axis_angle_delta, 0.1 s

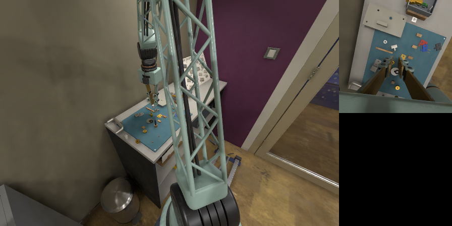R 562 -387 111, 0 -5 -100, -99 -17 1, 21. Head -53 39. Camera 31 142 618, 46 -62 -63, -80 -60 0

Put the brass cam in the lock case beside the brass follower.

position: 0.4 1.4 -1.4; rotation: 0.48 -0.01 -0.88 5.3
head: 0.1 -0.1
